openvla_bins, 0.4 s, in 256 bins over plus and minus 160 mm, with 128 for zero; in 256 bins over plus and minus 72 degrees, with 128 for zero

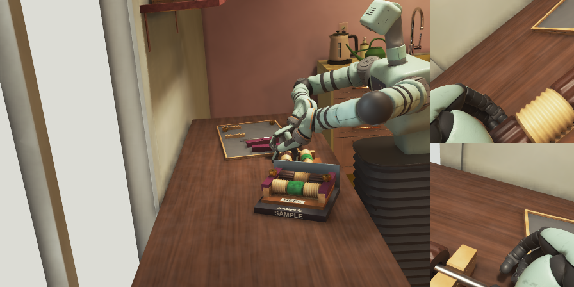R 254 34 1752, -1 97 -23, -98 3 19, 8, tips 15 25 91, 15 54 91, 5 37 62. L 247 75 1586, 11 86 50, 99 -4 -14, 37, tips 13 -14 105, 17 -63 105, 3 -64 105. Base. Camera 625, -8 -95 -31

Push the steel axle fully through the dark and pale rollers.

126 134 113 128 128 128 26 128 128 128 128 128 128 128 128 128 129 127 127 128 128 128 69 128 128 128 128 128 128 128 128 128 128 128 128
